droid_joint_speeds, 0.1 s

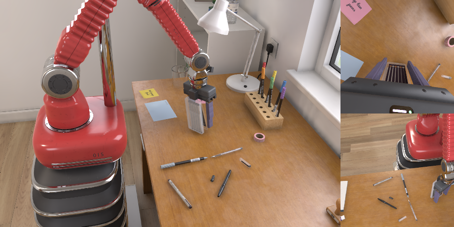R joints -90 28 118 -7 28 152, 35 515 774, 6 12 -99, 83 55 12, 74. Camera 1127 160 1589, -81 16 -56, 19 98 1

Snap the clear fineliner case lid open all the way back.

[0.25, -0.29, 0.20, 1.06, -0.22, -1.25, 0.50]
